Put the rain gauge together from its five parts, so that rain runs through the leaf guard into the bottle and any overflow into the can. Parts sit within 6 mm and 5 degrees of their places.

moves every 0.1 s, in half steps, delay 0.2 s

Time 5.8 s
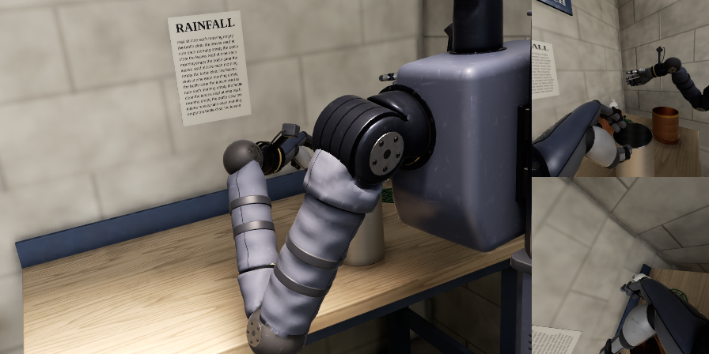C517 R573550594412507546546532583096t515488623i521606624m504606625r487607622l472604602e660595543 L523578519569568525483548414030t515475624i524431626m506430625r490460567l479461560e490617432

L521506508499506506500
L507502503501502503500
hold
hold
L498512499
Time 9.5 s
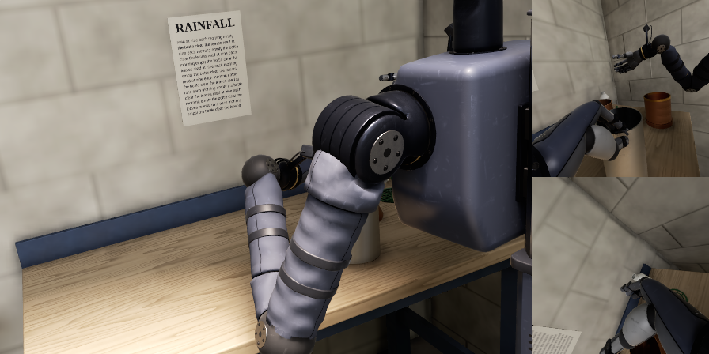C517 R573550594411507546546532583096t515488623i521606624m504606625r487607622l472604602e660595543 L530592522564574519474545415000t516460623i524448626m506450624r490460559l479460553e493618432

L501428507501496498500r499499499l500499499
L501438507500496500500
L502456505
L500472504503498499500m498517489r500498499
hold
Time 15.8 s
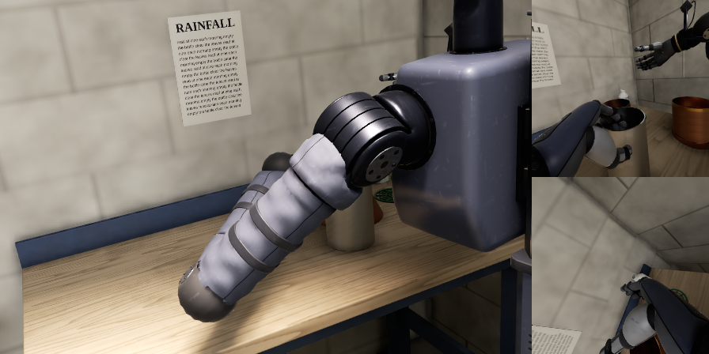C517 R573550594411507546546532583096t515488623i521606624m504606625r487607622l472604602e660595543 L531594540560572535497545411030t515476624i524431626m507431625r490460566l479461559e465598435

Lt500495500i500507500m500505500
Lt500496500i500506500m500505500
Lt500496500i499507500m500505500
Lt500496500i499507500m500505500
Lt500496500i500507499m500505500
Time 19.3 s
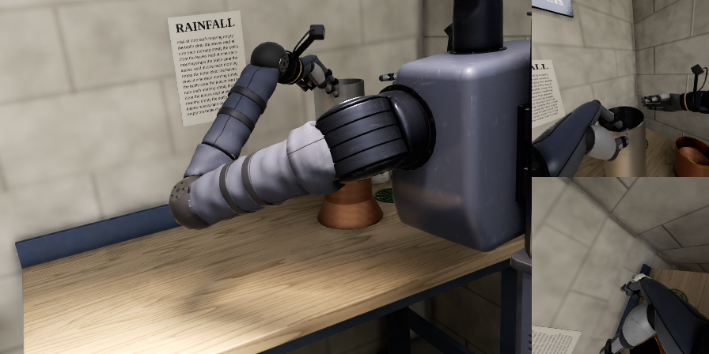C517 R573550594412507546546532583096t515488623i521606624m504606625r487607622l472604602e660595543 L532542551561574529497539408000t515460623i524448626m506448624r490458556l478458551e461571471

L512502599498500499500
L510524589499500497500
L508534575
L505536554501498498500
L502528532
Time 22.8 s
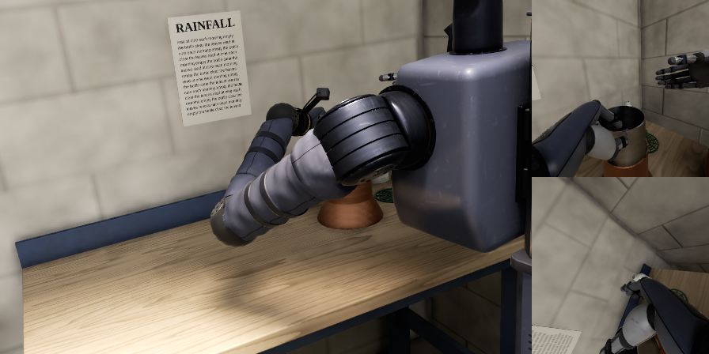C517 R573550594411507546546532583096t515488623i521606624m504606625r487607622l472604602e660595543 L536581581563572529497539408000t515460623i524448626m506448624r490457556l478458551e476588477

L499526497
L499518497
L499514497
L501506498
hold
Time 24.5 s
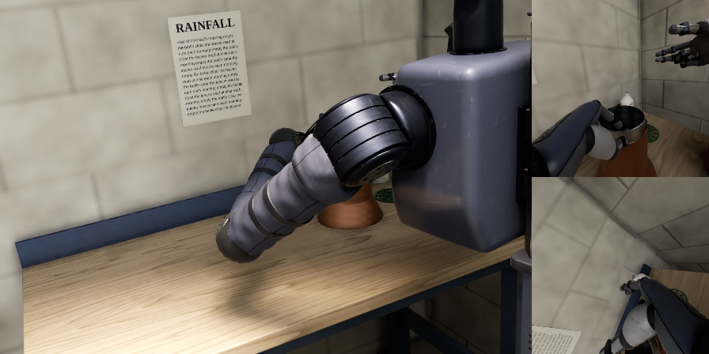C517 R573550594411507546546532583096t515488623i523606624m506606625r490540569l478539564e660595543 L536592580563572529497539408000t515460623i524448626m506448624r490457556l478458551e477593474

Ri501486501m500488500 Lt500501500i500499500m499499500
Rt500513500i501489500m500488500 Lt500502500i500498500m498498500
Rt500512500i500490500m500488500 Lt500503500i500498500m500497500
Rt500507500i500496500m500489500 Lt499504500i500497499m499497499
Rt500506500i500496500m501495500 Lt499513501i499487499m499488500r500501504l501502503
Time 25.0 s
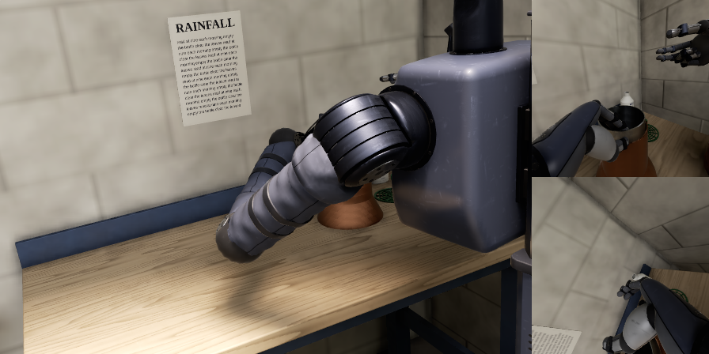C517 R573550594411507546546532583071t515503624i524588626m506591625r490540566l478539560e660595543 L536593580563572529497539408002t515462623i524445626m506445625r490457556l478458551e477593474

Rt500501500i500499500m501500500 Lt499516501i499487499m500490500r500501503l500501503
Rt500510500i500495500m500497500r500500499l501500499 Lt500510501i500492500r500502506l501502505
Rt500503500i500498500m500498500r500501500l501500500 Lt500501500r500501504l500501503
Rt500509499i500495499m500495499r500500499l501500499 Li500501500
Rt500498500i500501500m500499500r500500501l500499500 Lt500498500r500500502l500500502
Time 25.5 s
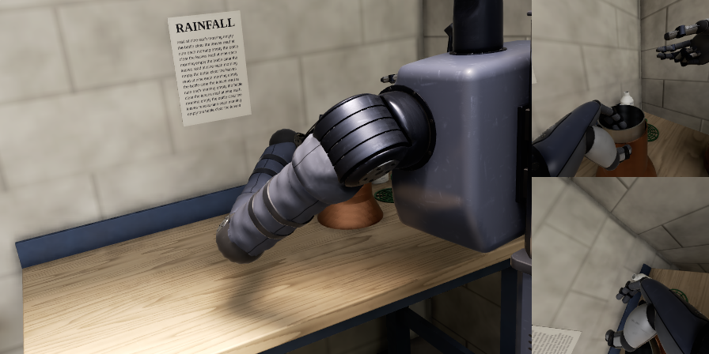C517 R573550594411507546546532583053t515514624i524581626m506582625r490540566l479539559e660595543 L536593580563572529497539408028t515476624i524433625m506434625r490459561l479460555e477594473

R499500502 L500496500r500500502
R501506512498498495500m500502500l500500501 L500482500r500500502
R501512525499498488500m500501500 L498462499r500500502l501500502
R501516540498496481500 L498446499r500500502
R500522551494492475500 L495436496
R501526558492490470500 L484436488
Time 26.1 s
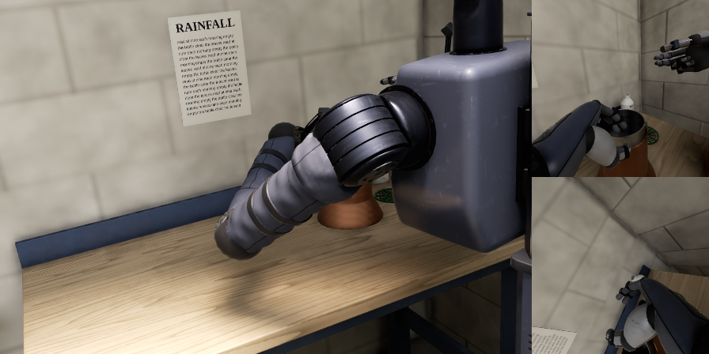C517 R573552597411512545546530583053t515513624i524581626m506581625r490540567l479539560e661594543 L536588580563572529497539408025t515473624i524434625m506434625r490460565l479461559e477592474

R500528560492490465500 L469440476
R498526559492490465500e500452533 L448446460
R497524556492490465500 L431452445
R498522555493490463500 L421462438
R499522553493492463500 L419472437
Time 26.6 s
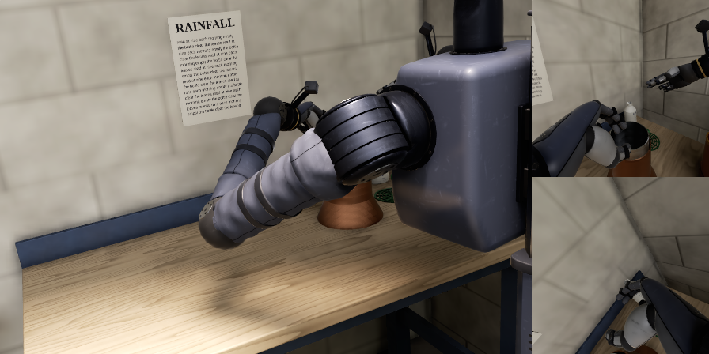C517 R573560613416541535546523586053t515513624i524581626m506581625r490540567l479539560e663584550 L528572574563572529498539408025t515473624i524434625m506434625r490459566l479461560e471586473

R497522552492492465500 L424482441
R495522551492490465500 L434488448e465488439
R497522552493490463500 L450494461
R496522549493490463500 L466498473
R496522549492490465500 L484500488
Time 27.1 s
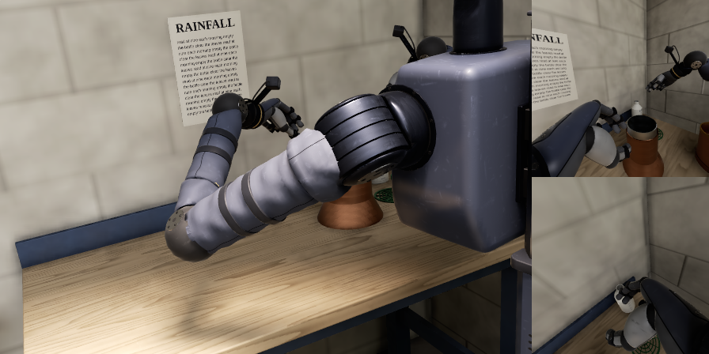C517 R573567627431568524544513589053t515513624i524581626m506581625r490540567l479539560e656576559 L508566559563572529498539408025t515473624i524434625m506434625r490459566l479461559e459582457

R495524551492490465500
R496524554492492465500 L500500500
R496524554493492463500
R495526553493490463500
R494528555492490465500
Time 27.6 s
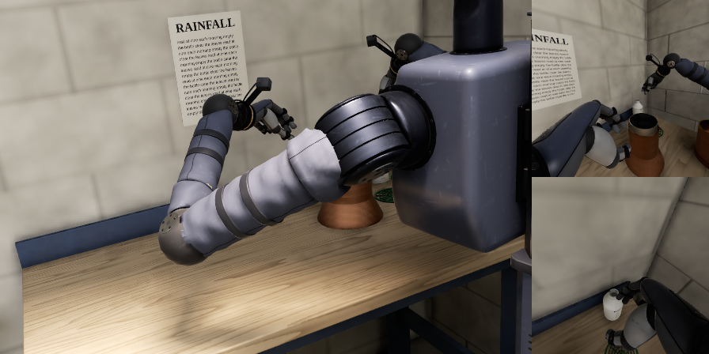C517 R573574640456589513539507592053t515513624i524581626m506581625r490540567l479539560e643569567 L505566556563572529497539408025t515473624i524434625m506434625r490459566l479461560e457581453

R494530559494490466500
R495530562494492466500
R494530559495492469500
R494528555496492471500
R496524545497494479500
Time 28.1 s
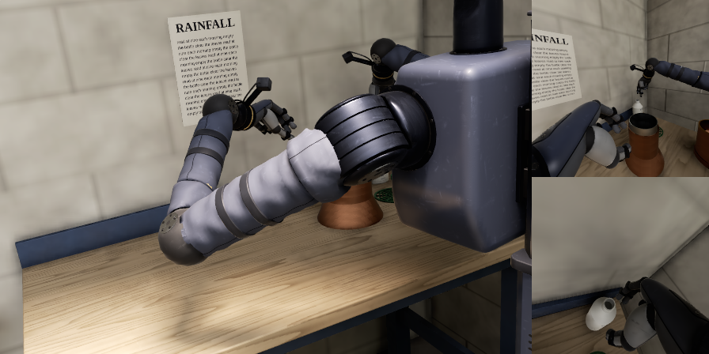C517 R573583655486599502532502595053t515513624i524581626m506581625r490540567l479539560e625561572 L505566556563572529497539408025t515473624i524434625m506434625r490459566l479461560e457581453

R498516532500498487500
R498508517502500492500
R500504504
hold
hold
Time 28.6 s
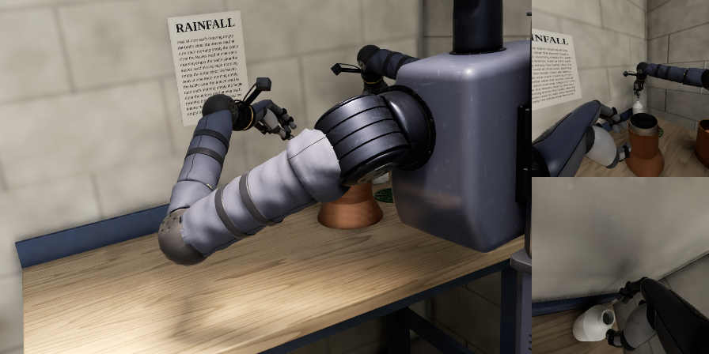C517 R573587664500600499528500596053t515513624i524581626m506581625r490540567l479539560e608552572 L505566556563572529497539408025t515473624i524434625m506434625r490459566l479461560e457581453

R500512500t500504500i500496500m500496500
R500524500t500509499r500500499l500500499
R500536500501500503500t500503500
R500542500t500509499i499495499m500495499r500500499
R503540499t500498500i500500499m500499500
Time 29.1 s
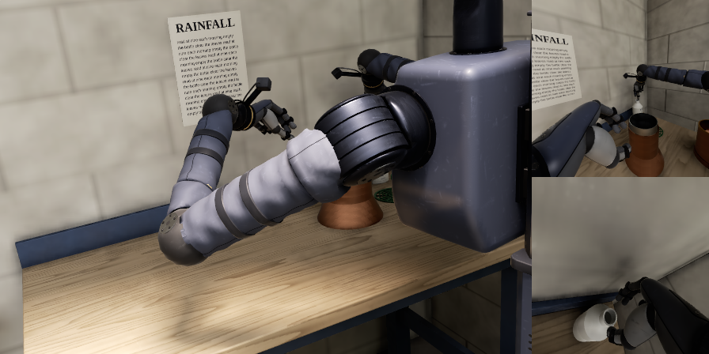C517 R573590664500600500528500596044t515518624i524578626m506578625r490540566l479539559e609554572 L505566556563572529497539408025t515473624i524434625m506434625r490459566l479461560e457581453

R500530500i500501500m500501500
R500514500
hold
R501500498
hold
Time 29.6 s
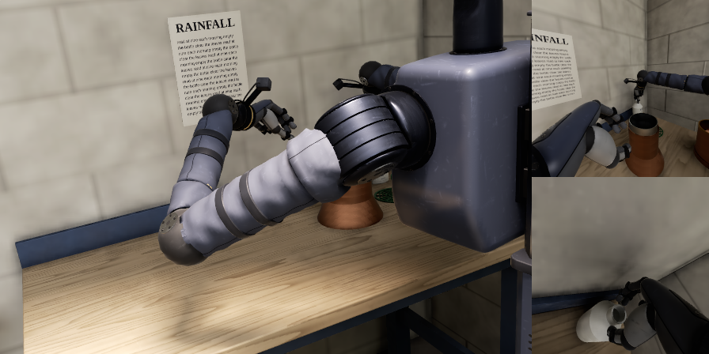C517 R573598664499600500528500596045t515517624i524577625m506577625r490540566l478539559e609558572 L505566556563572529497539408025t515473624i524434625m506434625r490459566l479461560e457581453

Rt500504500i500496500m500496500
Rt500512500i500488500m500489500
Ri500488500m500489500
Rt500503500i500498500m500498500
Rt502517495i499493497m500493497r500500498l501500499
Rt504534487i498485495m499486494r500500497l501500497
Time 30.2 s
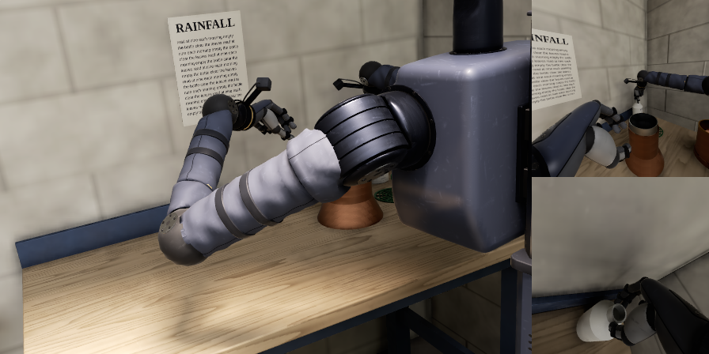C517 R573598664499600500528500596029t515524624i524568626m506569625r490540566l478539559e610558572 L505566556563572529497539408025t515473624i524434625m506434625r490459566l479461559e457581453

Rt505541480i497478492m499480491r500500497
Rt504539482r500500497l501500497
R500496500500498500500t505539481i497476492m499479491r500500497
R500484500500496500500t505539482r500500497l500501498
R501468498500492500500t504536484i497478493m500480492r500500497l500500498
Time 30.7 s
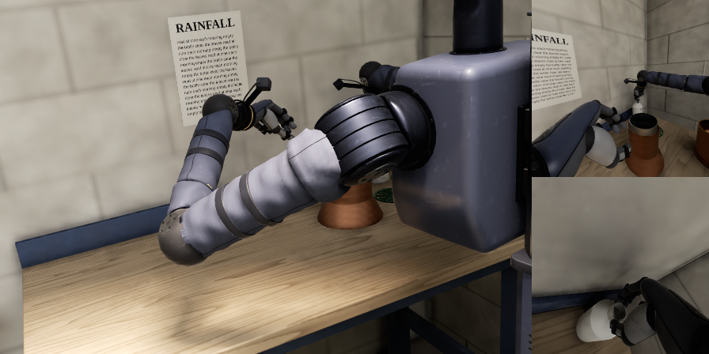C517 R573598664499600500528500596025t515528623i524569625m506569625r490540562l479539555e610558572 L505566556563572529497539408025t515473624i524434625m506434625r490459566l479461560e457581453

R501448494500486500500t504533486i497481494m501483493l500500498
R501430489500482500500t503529489i497483495m501486495r500501498l500501498e528478507
R502424486500480500500t502526491i498485496m500487495r500501498e533476505
R501430480500478500500t502524492i498486496m500488496l500501499e534482503
R501446480500482500500t502522493i498487496m500489496r500501499l500501499
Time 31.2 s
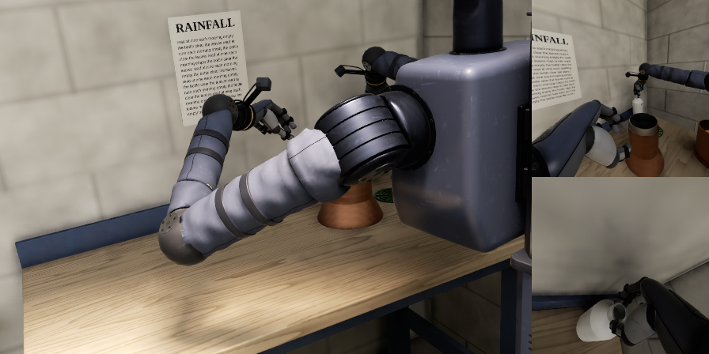C517 R573586662499600500517500599025t515528624i524568625m506568625r490540558l479540552e614556573 L505566556563572529497539408025t515473624i524434625m506434625r490459566l479461560e457581453

R501462485500486500500t502521494i498489497m500490497
R500482491t502520494r499501499
Rt503522493m499490496r499501499
R500500500t503523493i498488497m499489496r500502499
Rt503526491i497486496m499488495
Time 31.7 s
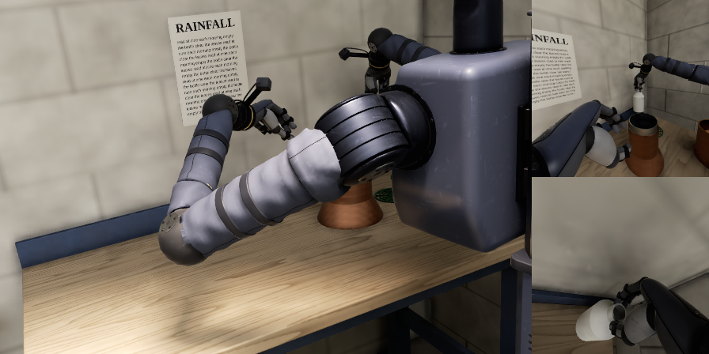C517 R573576658499600501505499600026t515527624i524567625m507568625r490541556l478542551e620553573 L505566556563572529497539408025t515473624i524434625m506434625r490459566l479461560e457581453

R500496500t503529489i497485495m500487494
R500484500500496500500m500487495
R499468497500490500500m500487495
R497446492500484500500t504530489i498484495m500486495
R494428486500478500500
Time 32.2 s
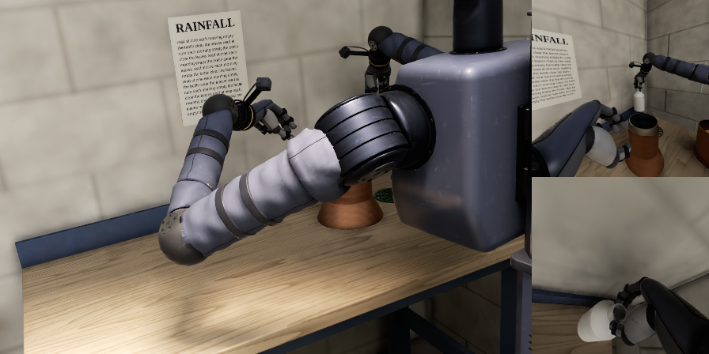C517 R573574659499600500503500600025t515527624i524568625m506568625r490543556l478542551e620552573 L505566556563572529497539408025t515473624i524434625m506434625r490459566l479461560e457581453

R486418473500472500500t503529489m500487495
R481418462500466500500t503528490i498485495
R476428449500464500500t503526491i498486496m500488496
R471440440500464500500
R469454436500464500500t503525491i498487496m500489496
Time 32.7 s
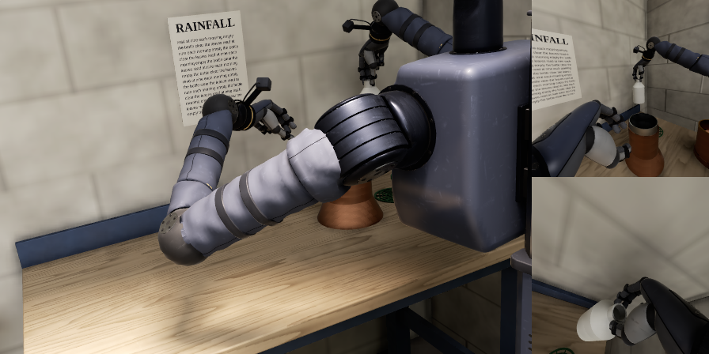C517 R570555652499600500478500598025t515527624i524567625m506568625r490543556l478542551e621545574 L505566556563572529497539408025t515473624i524434625m506434625r490459566l479461560e457581453

R468462433500464500500t503525492e515494501
R467472431500464500500t503524492
R466476428500464500500
R466482428497464501500
R464486427497464501500
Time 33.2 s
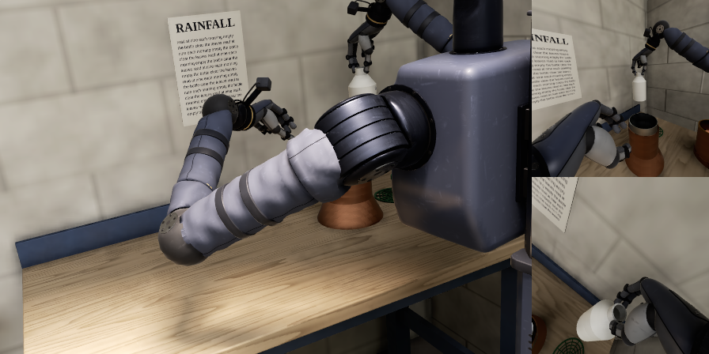C517 R561544634500600501447499585026t515527624i524568625m506568625r490543556l478542551e624544574 L505566556563572529497539408025t515473624i524434625m506434625r490459566l479461560e457581453

R461492424500462500500
R460496421500462500500
R459500418498464499500
R458504416498466499500
R460510421497470501500
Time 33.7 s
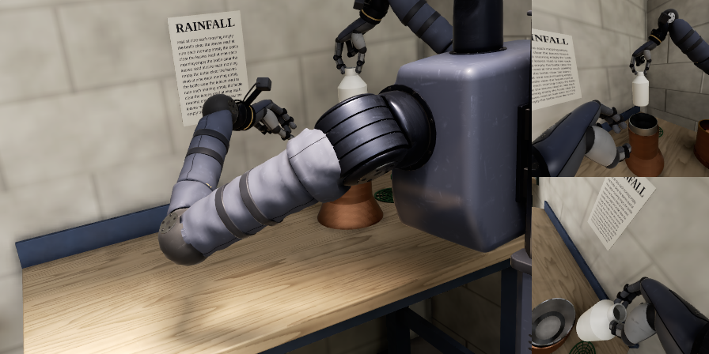C517 R551541614499600501422499562026t515527624i524568625m506568625r490543556l478542551e624547574 L505566556563572529497539408025t515473624i524434625m506434625r490459566l479461560e457581453

R465514430499474502500
R474512448500482500500
R483510465498488499500
R493506483
R498502495
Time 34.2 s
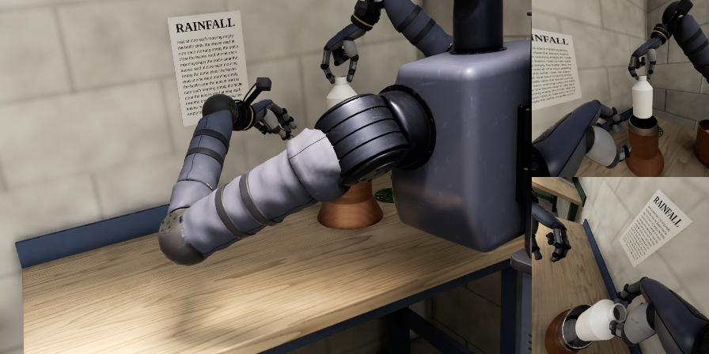C517 R542544596499600501410499543026t515527624i524568625m506568625r490543556l478542551e620551573 L505566556563572529497539408025t515473624i524434625m506434625r490459566l479461560e457581453

hold
hold
R499510497499500502500
R497524496
R499536497
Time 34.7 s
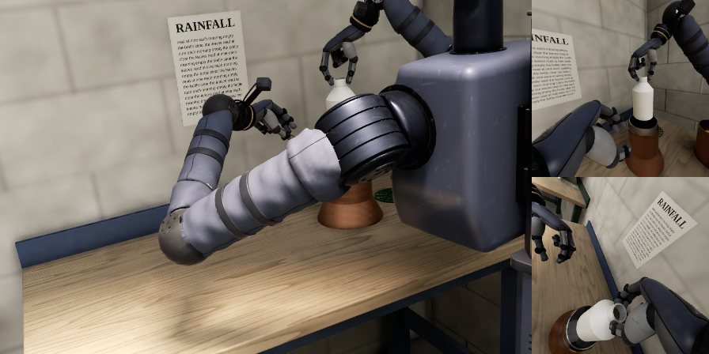C517 R542545595499600500409499541026t515527624i524568625m506568625r490543556l478542551e620552573 L505566556563572529497539408025t515473624i524434625m506434625r490459566l479461560e457581453

R500540500
R500552500
R500564500
R500576500
R500582500
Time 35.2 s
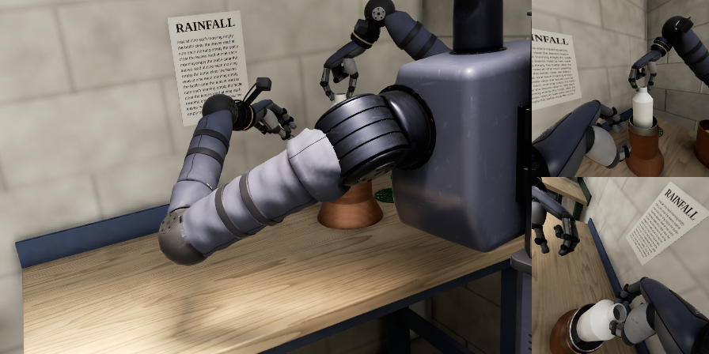C517 R541556594499600500409499541026t515527624i524568625m506568625r490543556l478542551e623558572 L505566556563572529497539408025t515473624i524434625m506434625r490459566l479461560e457581453

R501586498
R501586498e532540484
R500586500
R500582500
R500572500
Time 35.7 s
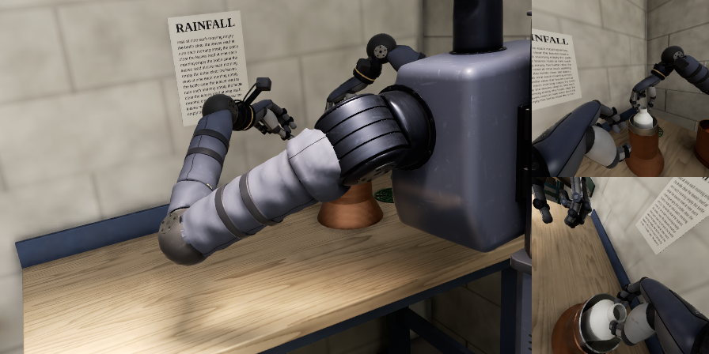C517 R541579594499600500409499541026t515527624i524568625m506568625r490543556l478542551e630570569 L505566556563572529497539408025t515473624i524434625m506434625r490459566l479461560e457581453

R500556500
R501538498
R501526498
R500518500
R500516500
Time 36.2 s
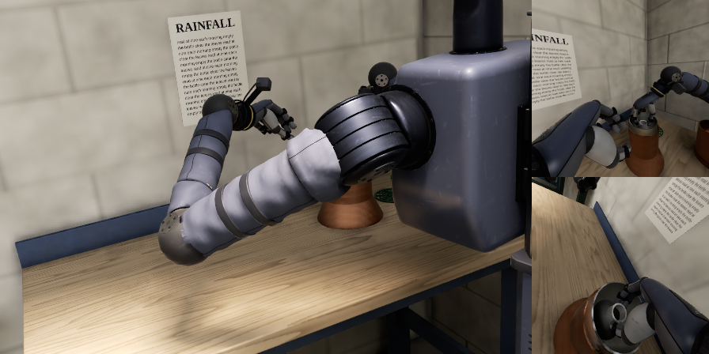C517 R541594594499600500409499541026t515527624i524568625m506568625r490543556l478542551e634578565 L505566556563572529497539408025t515473624i524434625m506434625r490459566l479461559e457581453

hold
hold
R502504501t503526491i497486496m500488495
hold
Rt502520494i498489497m500491497 Lt500503500i500497500m500497500
Rt501507498i500496499m500497499
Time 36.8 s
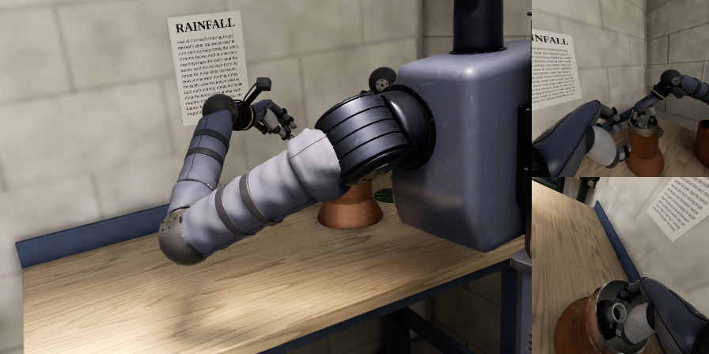C517 R541597594499600500409499541026t515527624i524568625m506568625r490543556l478542551e635579564 L505566556563572529497539408025t515473624i524434625m506434625r490459566l479461560e457581453

Rt500499500i501501500m500501500
Rt500498500i500502500m500502500
Rt500497500i500503500m500503500
Rt500496500i500503500m500503500
Rt500497500m500503500
